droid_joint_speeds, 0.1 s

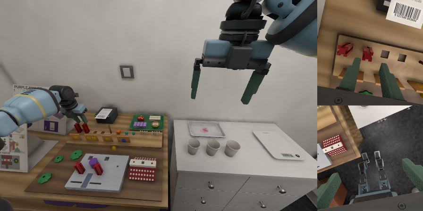R joints 127 18 -72 85 -69 115 -105, 426 -73 441, 0 0 -100, 0 -100 0, 110. L joints 94 58 -80 55 85 -78 5, 567 573 124, 17 2 -99, 15 -99 1, 34. Torso joints 486. Base. Camera 142 19 579, 82 18 -54, 21 -98 0

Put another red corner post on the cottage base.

[0.00, -0.01, 0.00, -0.01, -0.01, 0.00, -0.01, 0.00, -0.01, -0.13, -0.01, -0.28, 0.03, 0.04, -0.16, 0.69, 0.000, 0.000, 0.000, 0.00]
